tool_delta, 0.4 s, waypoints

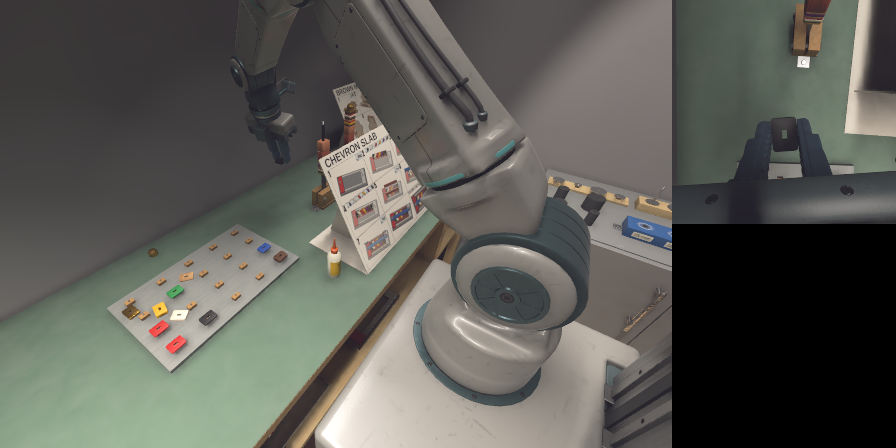R -137 351 721, 13 96 24, 88 1 -48, 22. Base. Camera 562, 1 62 78, 100 -1 0

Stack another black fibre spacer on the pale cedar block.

R635544455495500516490 B500500500
